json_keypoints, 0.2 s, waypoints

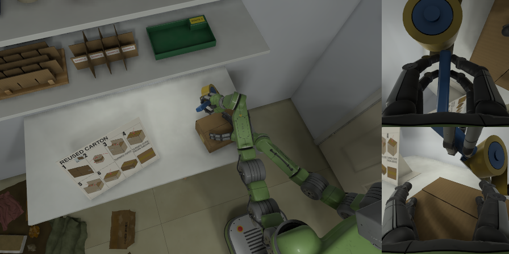R 678 168 130, 73 65 -21, 67 -74 0, 126, tips 19 -74 146, 18 74 146, -18 74 147, -18 -72 147. L 787 199 201, 54 32 -78, -79 -14 -60, 15, tips 18 15 146, 18 -16 147, -18 -17 146, -18 15 145. Base. Camera 198 504 1335, 39 -15 -91, -33 -94 1
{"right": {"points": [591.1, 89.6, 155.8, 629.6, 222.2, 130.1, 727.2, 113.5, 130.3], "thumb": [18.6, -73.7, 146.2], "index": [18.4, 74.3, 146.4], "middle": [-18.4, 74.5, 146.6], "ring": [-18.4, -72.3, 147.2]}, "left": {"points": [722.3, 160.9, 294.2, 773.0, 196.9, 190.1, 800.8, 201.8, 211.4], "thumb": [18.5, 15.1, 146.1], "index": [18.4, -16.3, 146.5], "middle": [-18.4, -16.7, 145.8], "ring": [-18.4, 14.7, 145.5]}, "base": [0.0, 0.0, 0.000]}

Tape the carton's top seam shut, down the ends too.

{"right": {"points": [591.2, 88.4, 146.0, 628.1, 221.2, 118.4, 726.7, 113.3, 118.3], "thumb": [18.1, -74.5, 146.5], "middle": [-18.4, 73.6, 145.6], "ring": [-18.4, -74.9, 146.5]}, "left": {"points": [708.4, 51.4, 314.3, 775.5, 99.7, 226.8, 791.6, 94.8, 238.8], "thumb": [18.5, -9.9, 133.3], "index": [18.4, 19.4, 126.3], "middle": [-18.4, 18.1, 126.3], "ring": [-18.4, -18.3, 127.5]}, "base": [0.1, 0.8, 0.000]}
